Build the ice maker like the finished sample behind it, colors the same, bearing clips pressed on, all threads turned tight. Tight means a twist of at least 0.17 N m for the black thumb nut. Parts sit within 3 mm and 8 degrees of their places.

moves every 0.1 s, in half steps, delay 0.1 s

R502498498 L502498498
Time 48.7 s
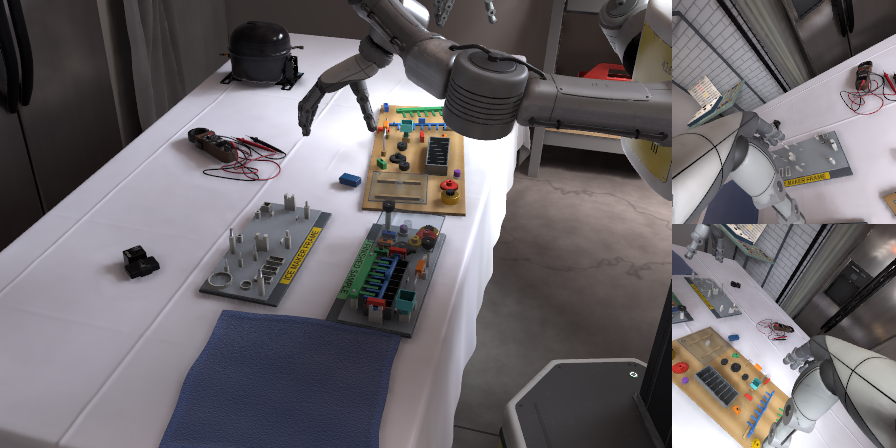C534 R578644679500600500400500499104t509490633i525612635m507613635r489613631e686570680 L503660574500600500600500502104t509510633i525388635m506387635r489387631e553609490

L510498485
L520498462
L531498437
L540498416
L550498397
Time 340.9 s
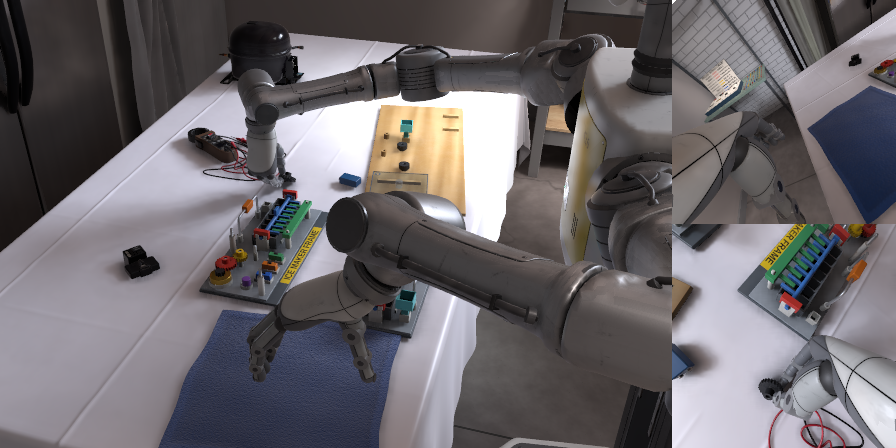C534 R470717629522575563476567430000t517540634i518564635m507548568r489546560e548651614 L495660412500600500599500484104t509510633i525388635m506387635r489387631e572593339

Rr500498505
Rt499497500i499501500m500499508r500497507
Rm500499505r500498507
R500494498r500499505
R499488492m500500502r500500504
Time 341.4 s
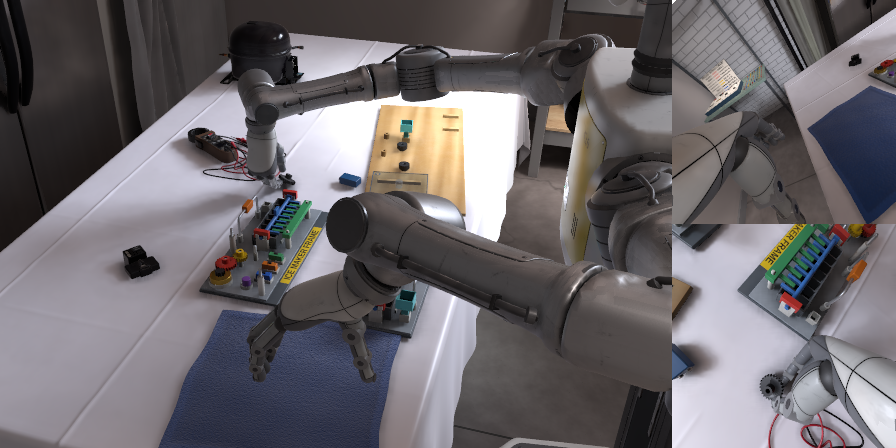C534 R470717629522575563476567430007t516535634i517568635m507547574r489543567e548651614 L495660412500600500599500484104t509510633i525388635m506387635r489387631e572593339

R499484488t500499500m500500502
R499482488t500499501m500500502
R497480488m500500502
R497480488m500500502
R497484488m499500502
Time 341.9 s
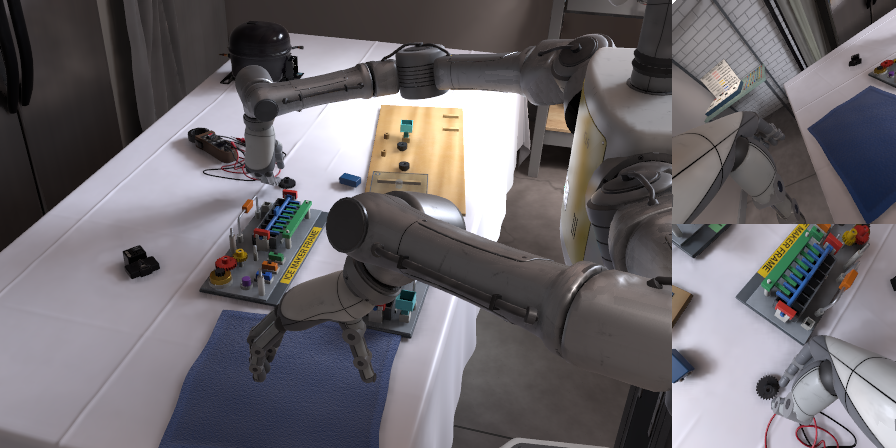C534 R469714626522574563476567430008t516533634i517568635m507547577r489543571e547649614 L495660412500600500599500484104t509510633i525388635m506387635r489387631e572593339

R499486490m499500502
R501490494m500500502
R502494498
hold
R502498500
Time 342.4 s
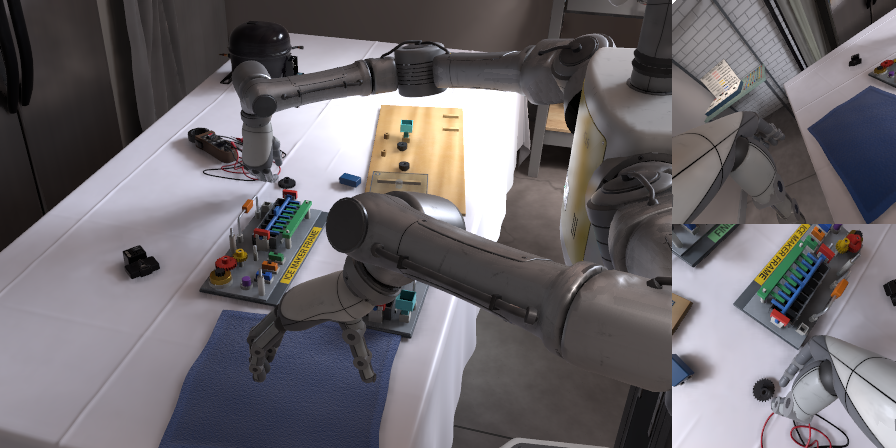C534 R468711624522575563476567430008t516533635i517568635m507547580r489543571e546648614 L495660412500600500599500484104t509510633i525388635m506387635r489387631e572593339

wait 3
R504492502494506501500
R506484505487514505500e503490506
R507484511481520508500e513488513
R509490513477524511500
R510494515474528515500
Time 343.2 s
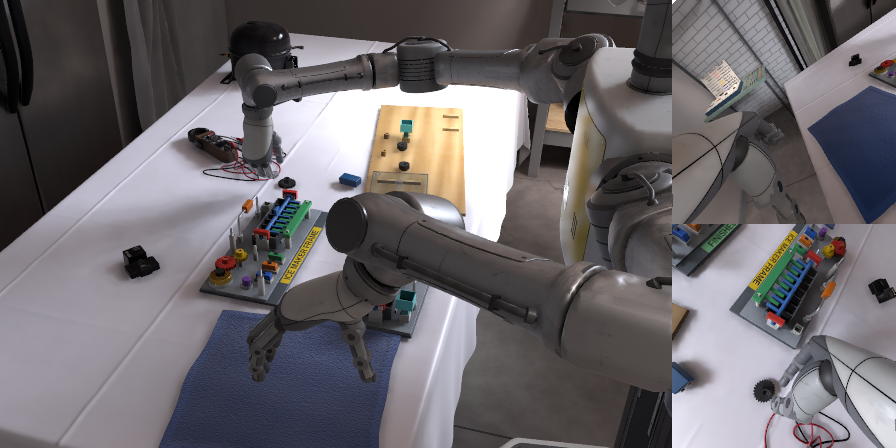C534 R469709625525580555468560427008t516533635i517568635m507547580r489543571e548647616 L495660412500600500599500484104t509510633i525388635m506387635r489387631e572593339

R511496513474528515500
R513496513474528515500
R513496513476528517500
R513498513478528520500
R513500512478528520500
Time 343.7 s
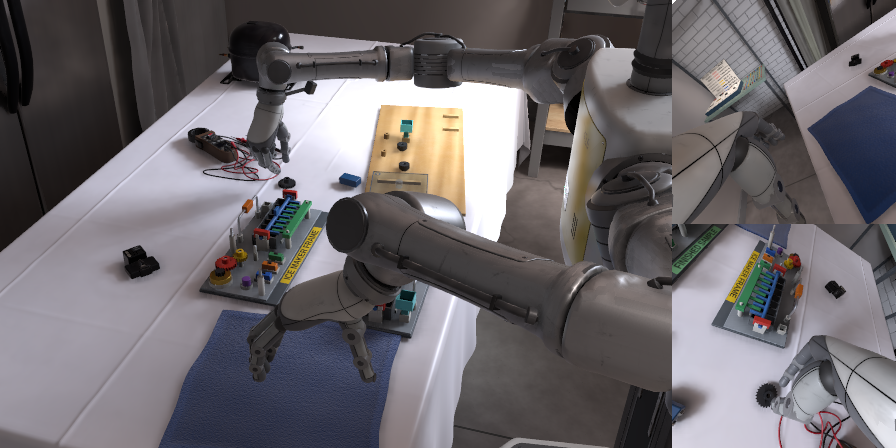C534 R471708627524593530443538427008t516533635i517568635m507547580r489543571e557648623 L495660412500600500599500484104t509510633i525388635m506387635r489387631e572593339

R513502512477528522500
R513504512479528522500
R511508509481528522500
R509510507483526522500
R508514503488520519500
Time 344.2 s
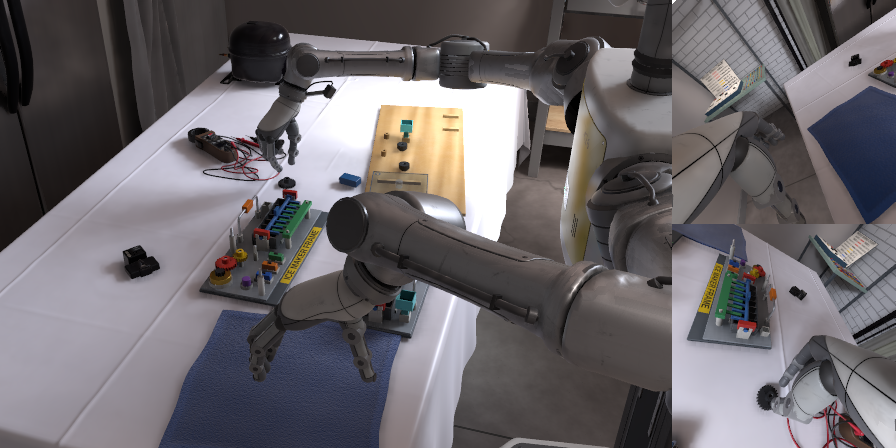C534 R473710629510599507421512440008t516533635i517568635m507547580r489543571e572652629 L495660412500600500599500484104t509510633i525388635m506387635r489387631e572593339

R506516503492514513500
R502510500495508508500
hold
hold
hold
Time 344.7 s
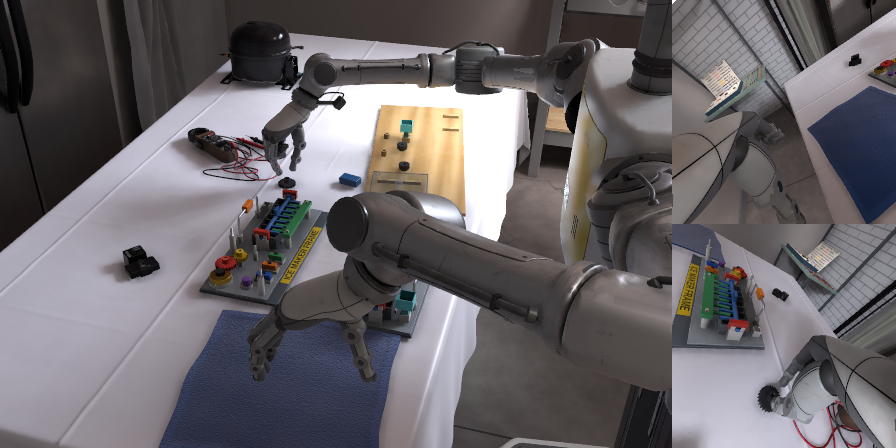C534 R473713629500600500414500449008t516533635i517568635m507547580r489543571e579656631 L495660412500600500599500484104t509510633i525388635m506387635r489387631e572593339

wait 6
R502498498
R502498496
hold
hold
hold
R502504498
R502510496
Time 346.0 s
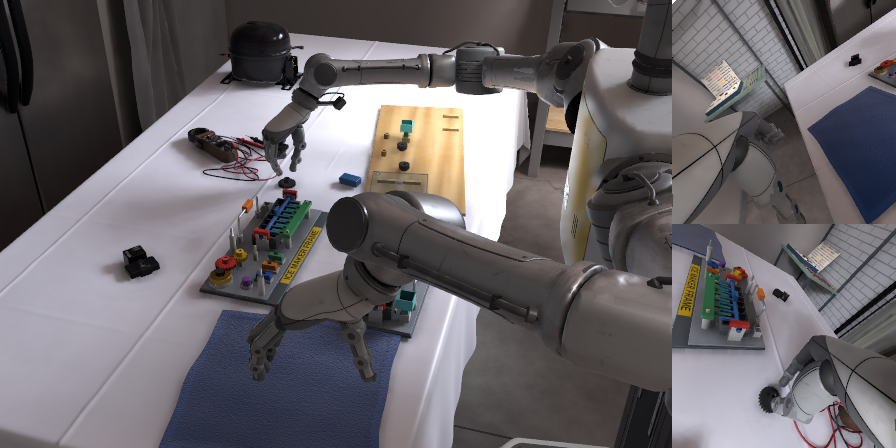C534 R473713629500600500414500449008t516533635i517568635m507547580r489543571e580656631 L495660412500600500599500484104t509510633i525388635m506387635r489387631e572593339

R502514496
R502514498
R502514500
R502512500
R502508498
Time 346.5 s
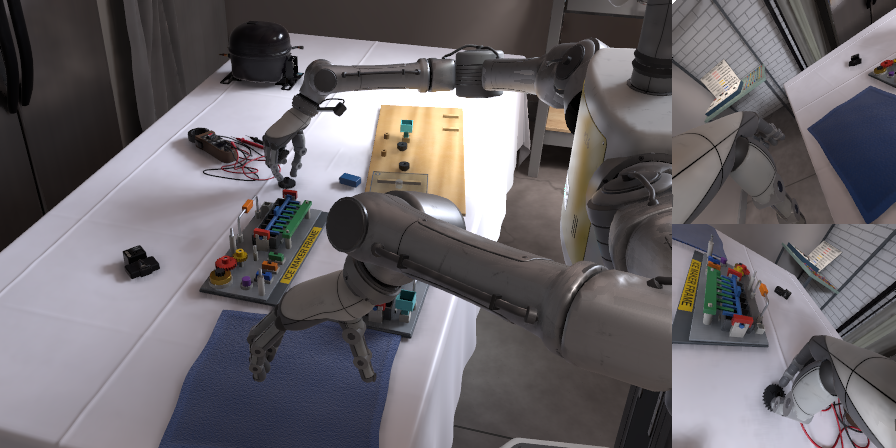C534 R473717629500600500414500449008t516533635i517568635m507547580r489543571e579658630 L495660412500600500599500484104t509510633i525388635m506387635r489387631e572593339

R502504498
R502502498
R502500500
hold
hold
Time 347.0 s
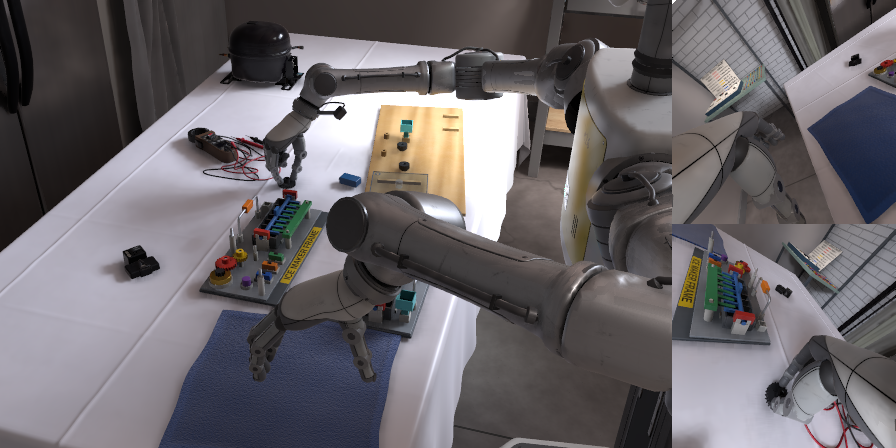C534 R473718629500600500414500449008t516533635i517568635m507547580r489543571e579659630 L495660412500600500599500484104t509510633i525388635m506387635r489387631e572593339

R500498500
hold
hold
R502498500
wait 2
Rt501503500
Rt501506500i500496501
hold
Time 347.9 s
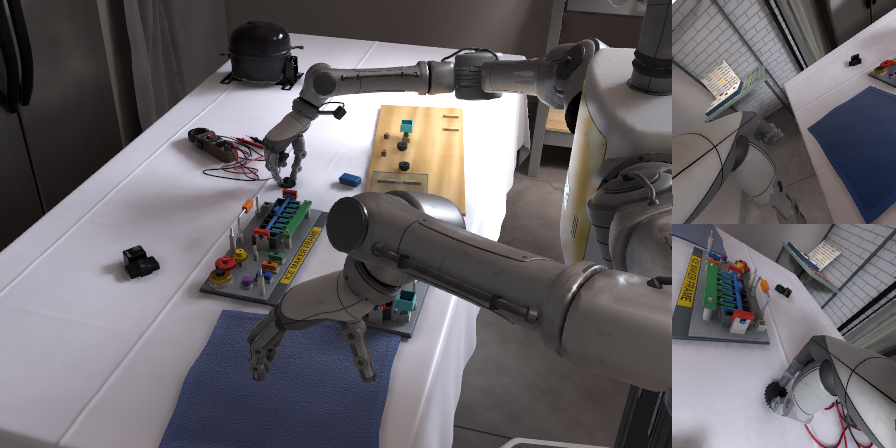C534 R473718629500600500414500449007t516534635i517568635m507547580r489543571e579659630 L495660412500600500599500484104t509510633i525388635m506387635r489387631e572593339

Rt500504499i500498499
Rt501507497i501494497m500500498r500500498
Rt500507497m500500497r500500497
Rt501507498r500500497
Rt500507498i501494498m500500497r500500497
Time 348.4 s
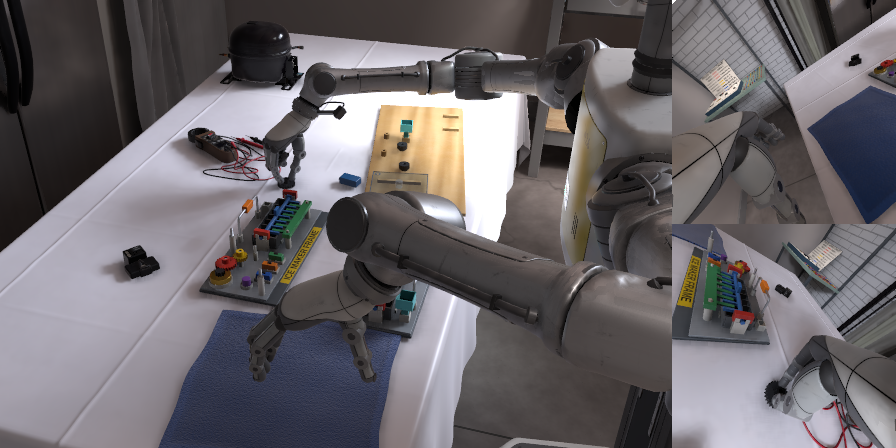C534 R473718629500600500414500449002t516538634i517565635m507547578r489544570e579659630 L495660412500600500599500484104t509510633i525388635m506387635r489387631e572593339

Rt500508498i501493498m500500497r500501497
Rt500509498i501492498m500500497
Rt501510497i502491497m500500497r500501497
Rt501511497i502490497m500500497
Rt501513496i502488496m500500497r500501497
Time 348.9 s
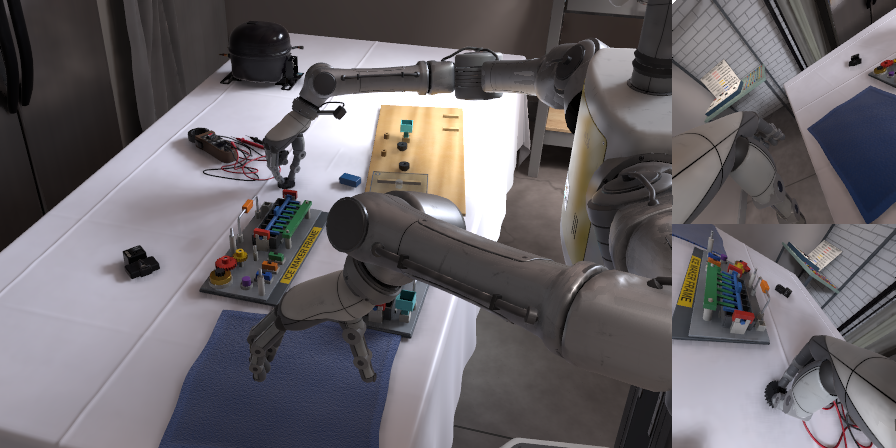C534 R473718629500600500414500449001t517538634i517565635m507547574r489545565e579659630 L495660412500600500599500484104t509510633i525388635m506387635r489387631e572593339

R502496498t501511497i501490497m500500497
R502482498t500506498i500495498m500501497r500501498
R500464500t500506498r500501498
R500440498500502500500t500506498
R501424490500506500500i501494499e504462515
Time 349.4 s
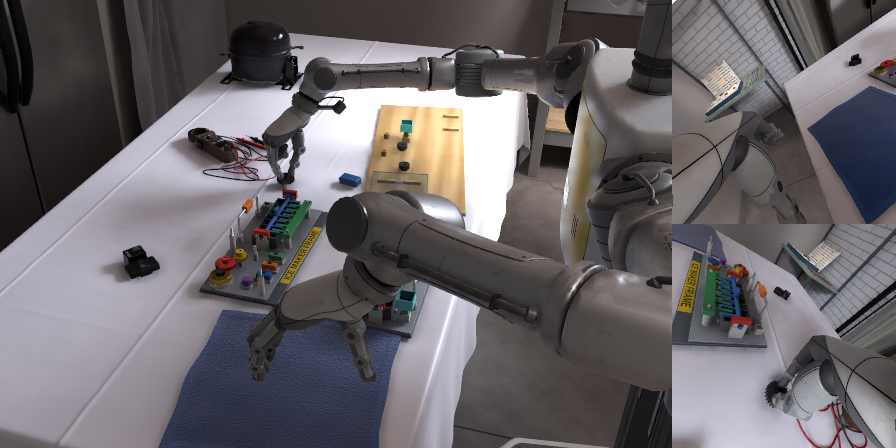C534 R473714629500600500414500449002t517539634i517566634m507548569r489546561e579657630 L495660412500600500599500484104t509510633i525388635m506387635r489387631e572593339

R498416464500512500500
R492420431500520500500t500507498i501493498
R488438396500524500500t500508497i501491497m500501499
R484460375500526500500t501510497i502489497
R483480365498526500500t501512496i502488496
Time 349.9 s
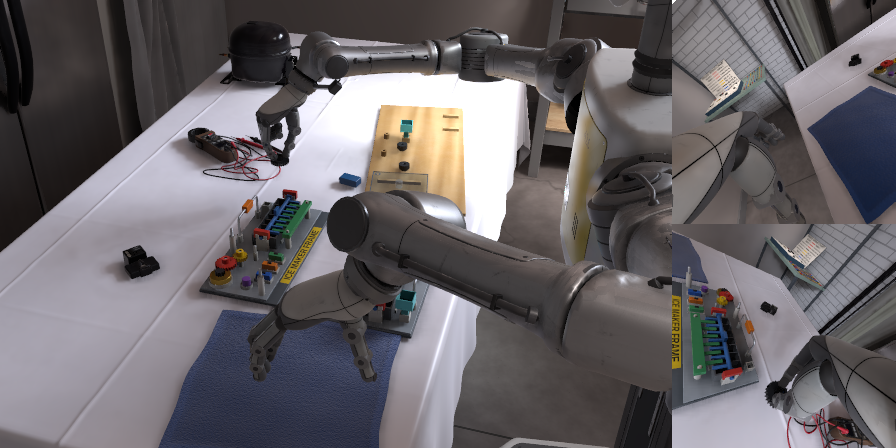C534 R471696613500600501407501463002t517539634i517565635m507548569r489546561e581650633 L495660412500600500599500484104t509510633i525388635m506387635r489387631e572593339

R483490363498526500500t501514496i502487496r500500499
R483494361498526502500t501515495i502485495
R483498363500526502500t501515495
R483498365500526500500t501515495
R483500369500524500500t501515495
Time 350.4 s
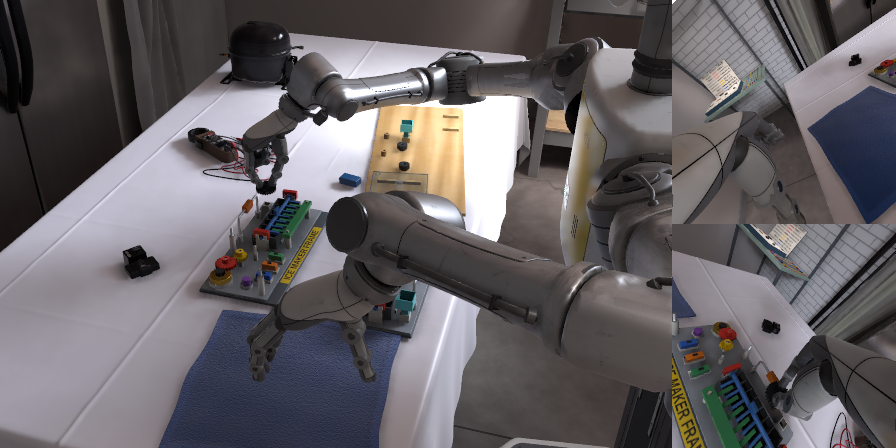C534 R466694578500600500401500486001t517539634i517565635m507549568r489546560e569659625 L495660412500600500599500484104t509510633i525388635m506387635r489387631e572593339

R485506382500522500500t501515495
R489514400500520500500t501515495
R494530429500516500500t501515495
R497542457500512500500t501515495
R500544484t501515495
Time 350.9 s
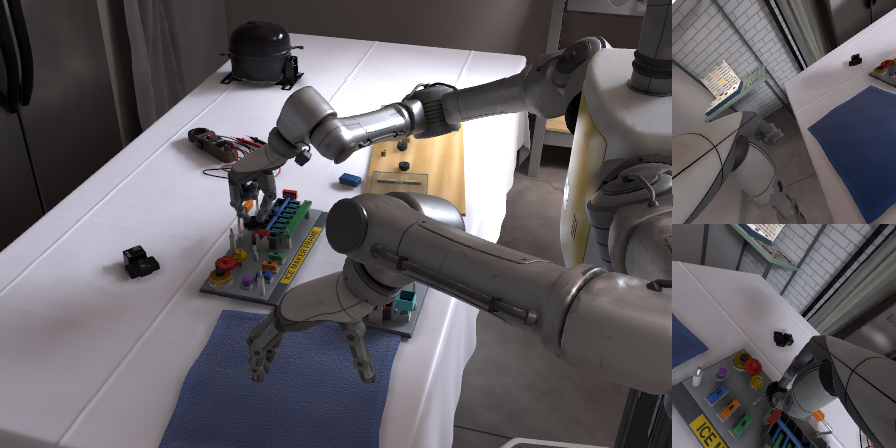C534 R462698552501600500400501503001t517540634i517565635m507549568r489546560e553670609 L495660412500600500599500484104t509510633i525388635m506387635r489387631e572593339

R500534496t501510497i502489497
R502518502t500505498i501494498
Rt500505499
Rt500506499r500500501
Rt500506498
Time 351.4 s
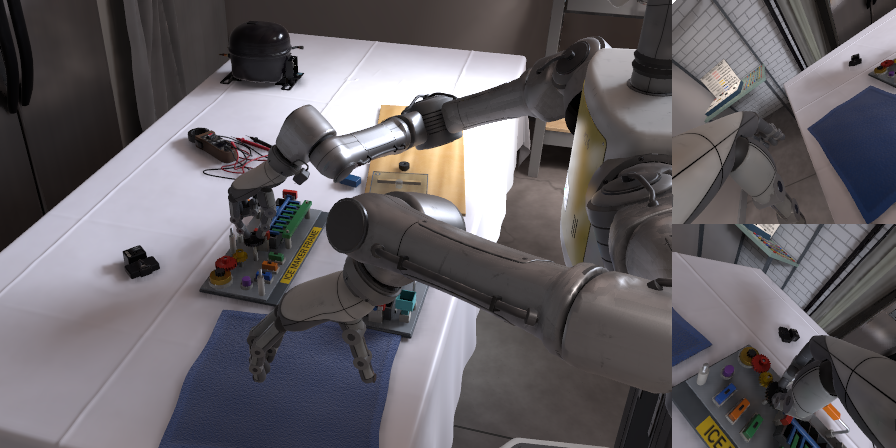C534 R462704550501600500400501505002t517538634i517565635m507549568r489546560e553674606 L495660412500600500599500484104t509510633i525388635m506387635r489387631e572593339

hold
hold
hold
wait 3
R504500502
hold
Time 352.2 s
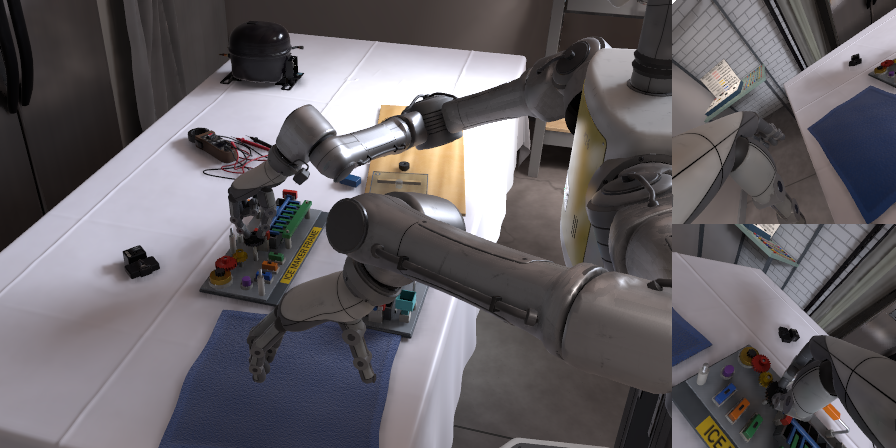C534 R462704550501600500400501505002t517538634i517565635m507549568r489546561e553674606 L495660412500600500599500484104t509510633i525388635m506387635r489387631e572593339

hold
R502498502
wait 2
R502502500
R502508500
R502510500
R502510500
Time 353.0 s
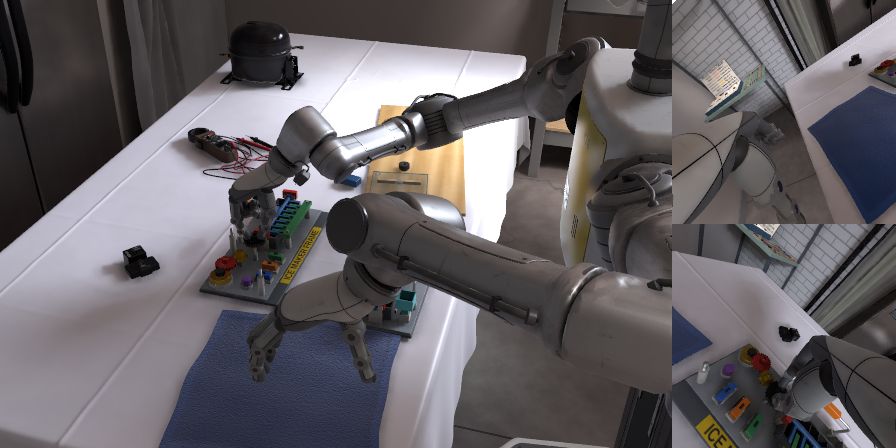C534 R462705551501600500400501505002t517538634i517565635m507549568r489546561e554675606 L495660412500600500599500484104t509510633i525388635m506387635r489387631e572593339

R502510500
R502510500
R502498502t501509498i501493498
R502498502t501511497i501491497
Rt501510497
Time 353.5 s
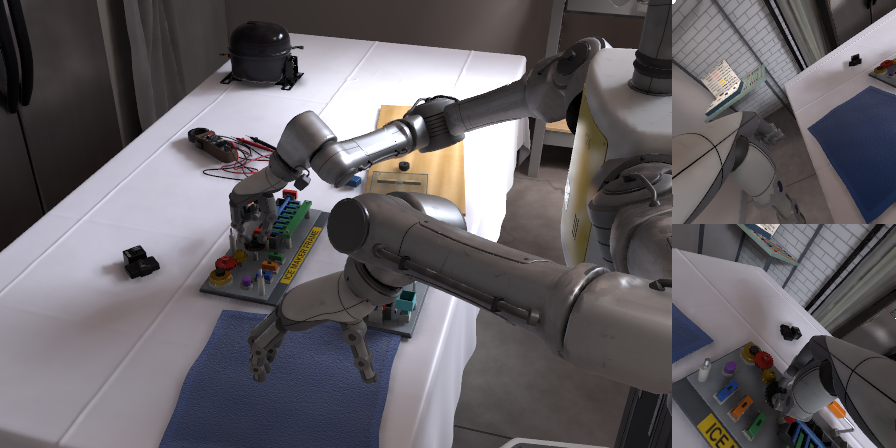C534 R462707551501600500400501505002t517538634i517565635m507549568r489546561e554675606 L495660412500600500599500484104t509510633i525388635m506387635r489387631e572593339

Rt501510497r500500499
Rt501510497
R502498500
Rt501509498
R502496500498500502500t500506498i501494498
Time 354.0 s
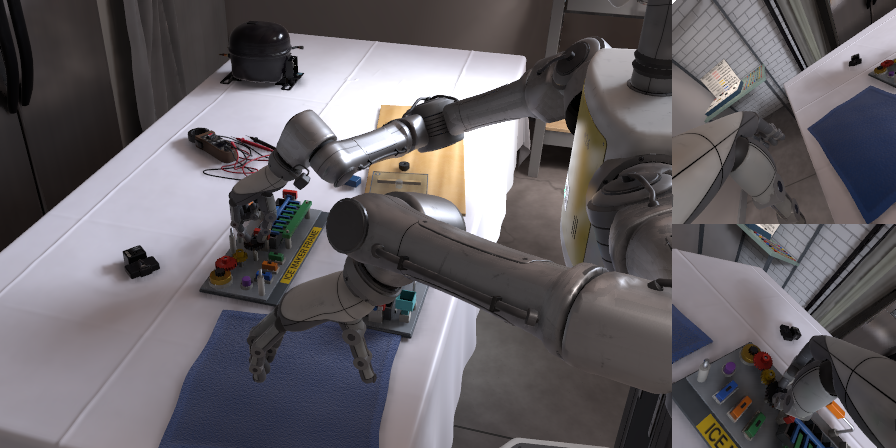C534 R462707551501600500400501505002t517539634i517565635m507549568r489546560e554675606 L495660412500600500599500484104t509510633i525388635m506387635r489387631e572593339

R502494500498502502500r500500501
R504494500
Rt501507498
R502500500
R502504500
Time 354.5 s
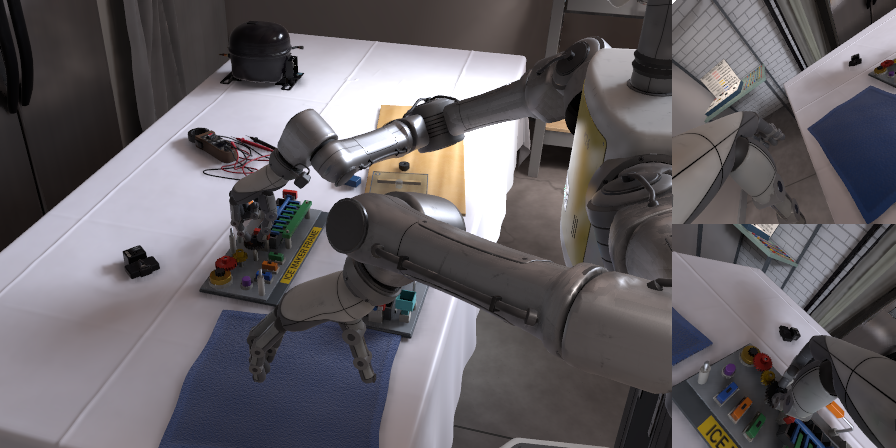C534 R462706550500600499400500506002t517538634i517565635m507549568r489546561e554676606 L495660412500600500599500484104t509510633i525388635m506387635r489387631e572593339

R502504500
R502504500
hold
hold
hold
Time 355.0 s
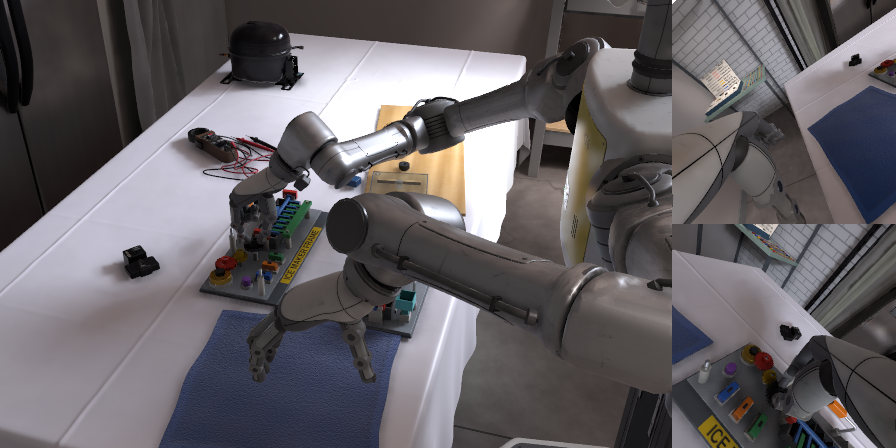C534 R462707550500600500400500506002t517539634i517565635m507549568r489546561e554676605 L495660412500600500599500484104t509510633i525388635m506387635r489387631e572593339

R502502502
R502506502
R502510500
R502510500
R502510500
R502510502
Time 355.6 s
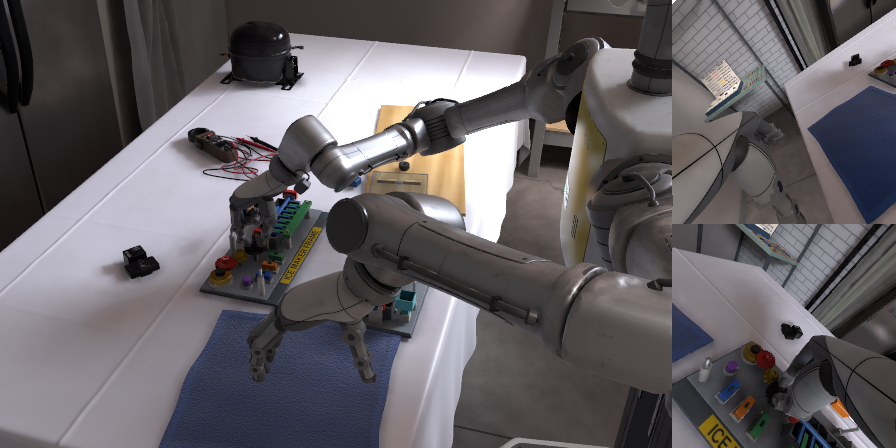C534 R462709550500600499400500506002t517539634i517565635m507549568r489546561e555677605 L495660412500600500599500484104t509510633i525388635m506387635r489387631e572593339

R502508502
hold
Rt501507498i501493498
Rt501509498i501491498
Rt501510497i502490497
Rt501505499i501495499
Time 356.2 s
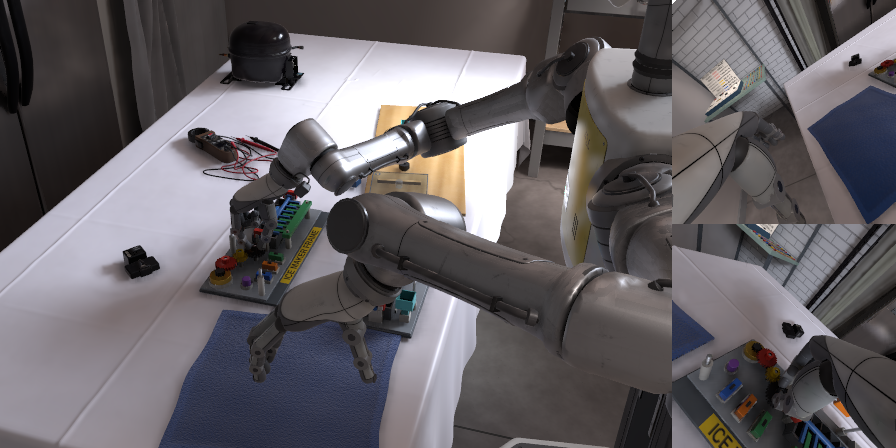C534 R462711550500600499400500506002t517538634i517565635m507549568r489546561e555678605 L495660412500600500599500484104t509510633i525388635m506387635r489387631e572593339

Rt500500499i500501500
Rt500499500
Rt500499500i500501500
Rt500499500i500501500
Rt500499500i500502500
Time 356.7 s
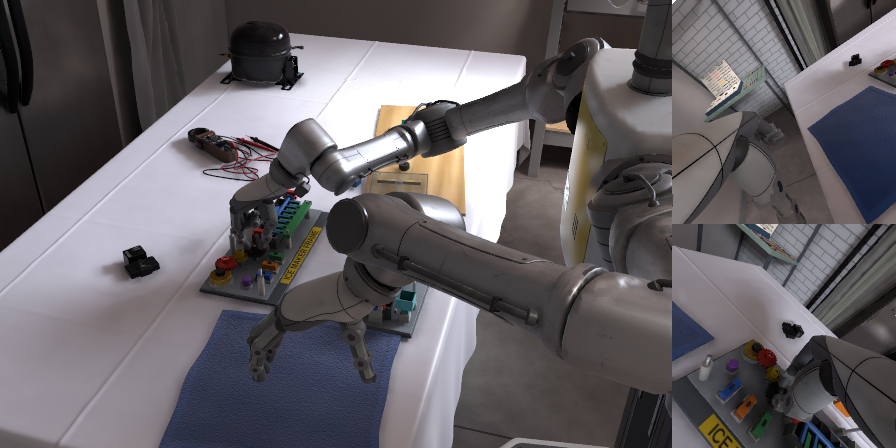C534 R462711550500600499400500506004t516537634i517566635m507549568r489546561e555678605 L495660412500600500599500484104t509510633i525388635m506387635r489387631e572593339

R504500502
Rt500499500
R502490502i499501500
R502474502
R509456507500498500500t500498500m500500502r500499502
R522442517t500497500m500498504r500498505
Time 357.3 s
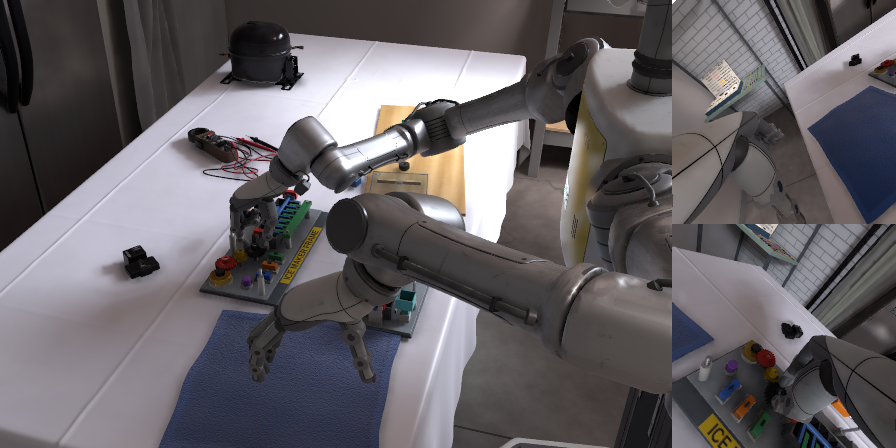C534 R462709550500600500400500506006t516536634i517567635m507549568r489546561e555677605 L495660412500600500599500484104t509510633i525388635m506387635r489387631e572593339

R544442539500496500500m499498508r500499506
R569456562500494500500m499499505r500499506
R591476583500494500500r500499505e592470581
R600490592500494500500m500500502r500499504
R604498594500494498500i500500501
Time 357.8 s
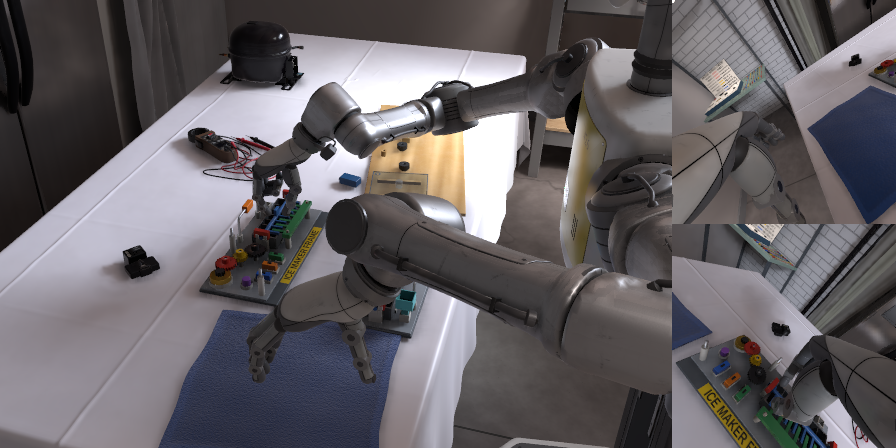C534 R475697562499600500400499502008t516533634i516568635m507547575r489544569e566670618 L495660412500600500599500484104t509510633i525388635m506387635r489387631e572593339

R606500594498492498500m500500502
R606500594498492498500m500500502
R606500594500494500500m500500502
R606502594500494500500m500500502
R606502594500494498500m500500502
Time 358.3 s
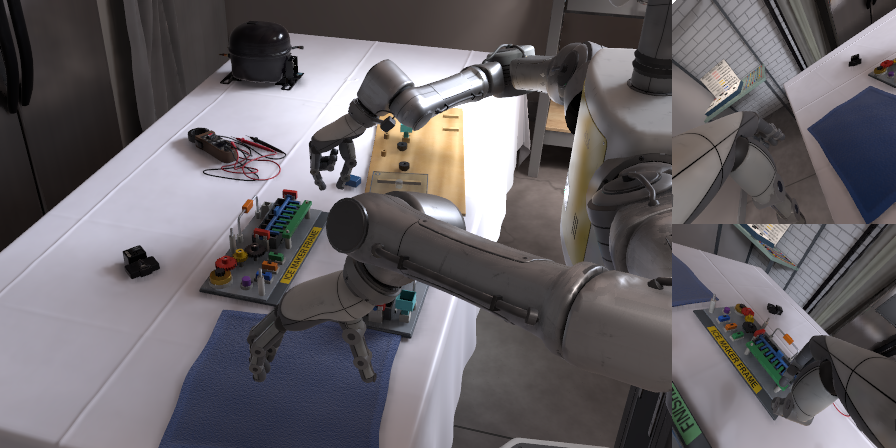C534 R502697586499600499400499496008t516533634i517568636m507546577r489544571e602656636 L495660412500600500599500484104t509510633i525388635m506387635r489387631e572593339

R595500583500494498500m500501502e615370515
R581500569e584366505
R570502560500496498500e569386496
R570508560500494498500e566430485
R573514563
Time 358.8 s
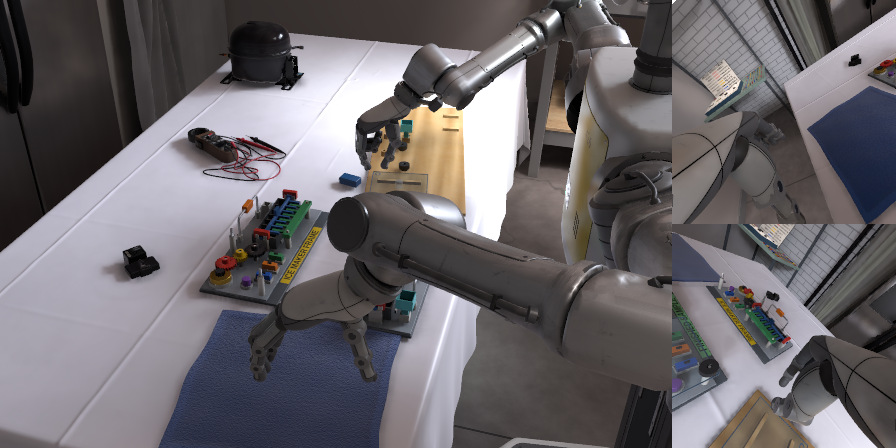C534 R525698606499600499400499491008t516533634i517568636m507547580r489544571e631625639 L495660412500600500599500484104t509510633i525388635m506387635r489387631e571593339

R562530553500496500500
R540546535
R518550516502498498500
R506542505
R502524498
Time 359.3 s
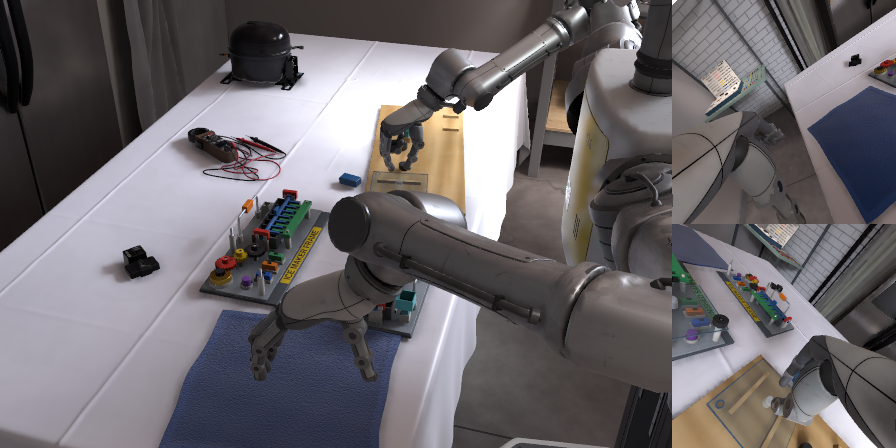C534 R537706617499600499401499488008t516533634i517568636m507547580r489544571e643624636 L495660412500600500599500484104t509510633i525388635m506387635r489387631e571594339

R502510498
hold
R502498498
hold
hold
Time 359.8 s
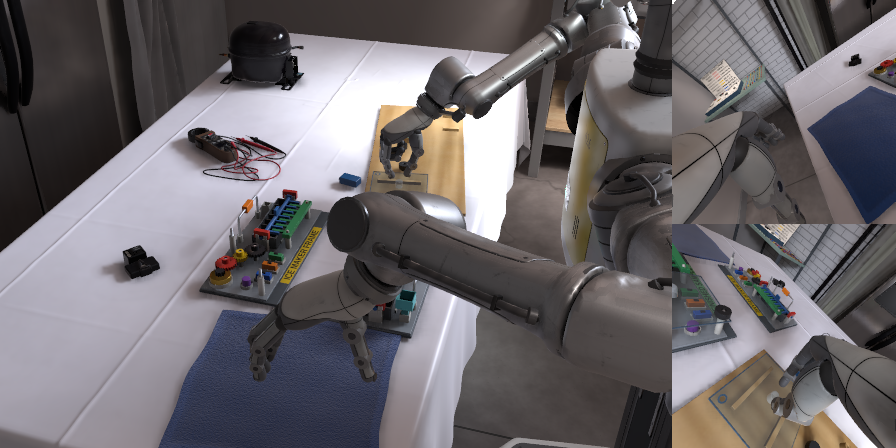C534 R537710617500600500401500488008t516533634i517568636m507547580r489544571e643627636 L495660412500600500599500484104t509510633i525388635m506387635r489387631e571593339

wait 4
R502498498
hold
hold
R502500500
R502504500
R502510500
R502514500
R500516500
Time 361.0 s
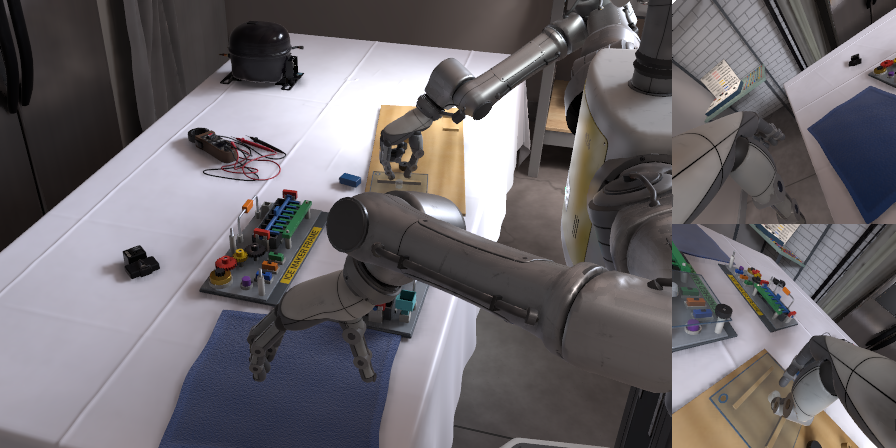C534 R537711617500600500401500488008t516533634i517568636m507547580r489544571e643628636 L495660412500600500599500484104t509510633i525388635m506387635r489387631e571593339

R500516500
R502514500
R502508498
R502506498
hold
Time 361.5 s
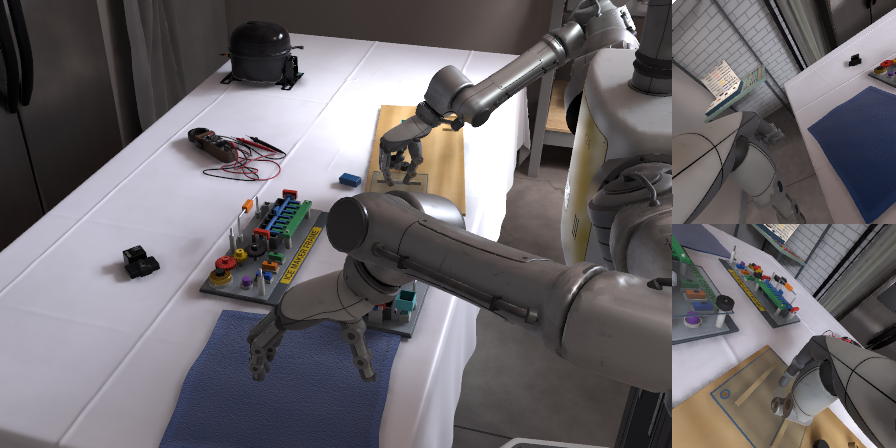C534 R537715617500600500401500488008t516533634i517568636m507547580r489544571e643632636 L495660412500600500599500484104t509510633i525388635m506387635r489387631e571593339

hold
hold
Rt500502501i500495500
Rt501503501i501494500
Rt501504500i501493499
Ri501493500
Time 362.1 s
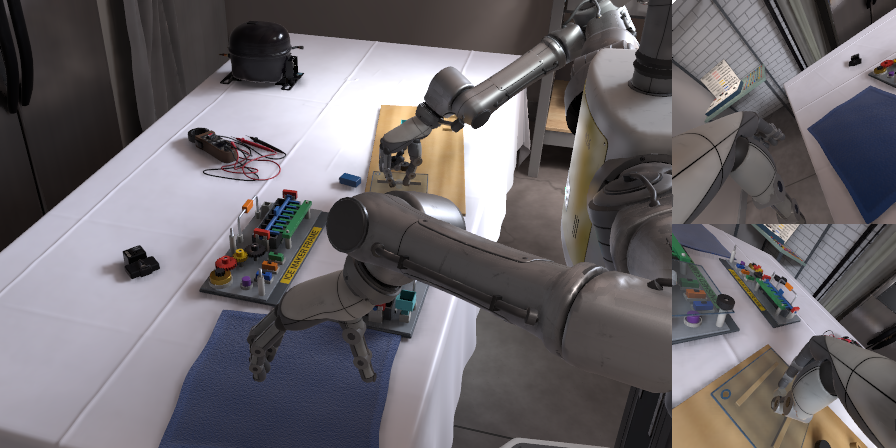C534 R537715617500600500401500488005t516534635i517564636m507547580r489544571e643633636 L495660412500600500599500484104t509510633i525388635m506387635r489387631e571593339

Rt501506498i501494498
Rt501515496i502486495m500500497r500500498
Rt503523492i504479490r500500497
Rt503525491i504478490m500500496r500500497
Rt503525491m500500497r500500497
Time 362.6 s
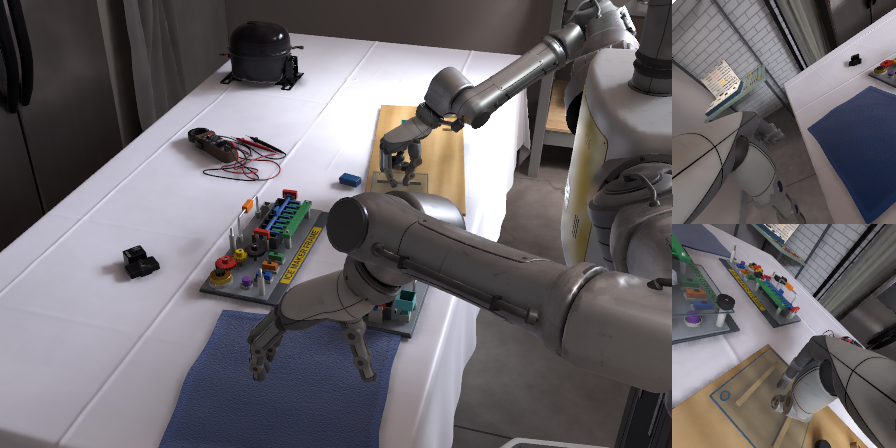C534 R537715617500600500401500488002t516536634i519561636m507547577r489544569e643633636 L495660412500600500599500484104t509510633i525388635m506387635r489387631e571593339

Rt503524491i501478490m500500497r500500497
Rt503524491m500500497r500500497
Rt503524491m500500497r500500497
hold
Rt504524491m500500497r500501497
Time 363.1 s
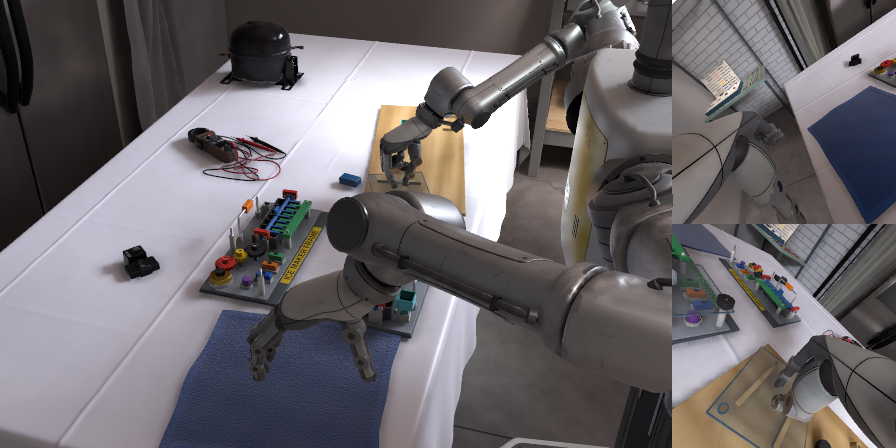C534 R537715617500600500401500488001t516537634i522561636m507548573r489544564e643633636 L495660412500600500599500484104t509510633i525388635m506387635r489387631e571593339

hold
R502490498m500500497r500501498
R502474498
R500452498i499477490m500501498r500501499
R495432493
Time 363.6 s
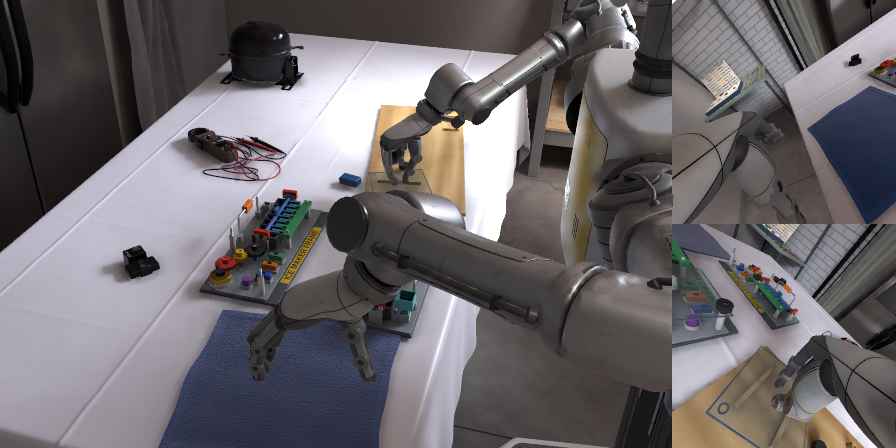C534 R537712617500600499401500488001t516537634i522561636m507548569r489545561e643631636 L495660413500600500599500484104t509510633i525388635m506387635r489387631e571593339

R480418478500502500500
R459412455500504500500t506524491r500501499
R446426446500504500500t507524491i501477490e432442511
R449452450500504500500t507524491e421434507
R459472457500504500500t507524491e437462507
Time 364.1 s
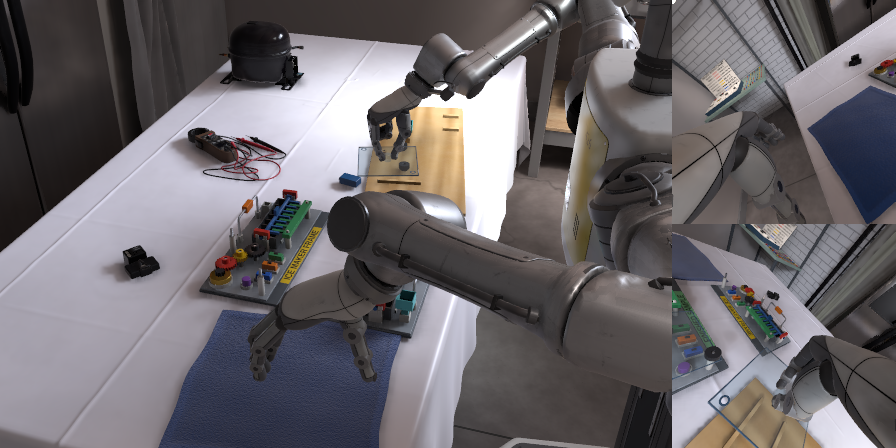C534 R528693608500600500401500490002t516537634i518562636m507549568r489546560e635617638 L495660412500600500599500484104t509510633i525388635m506387635r489387631e571593339

R462478462500504500500t507524491i504478490e456520511
R460478459t507524491e462572514
R448482446500502500500t507524491e444630512 Le496504500
R431484432500504502500t507523491i501477490e411648504
R417484416500504502500t507523491e380636493
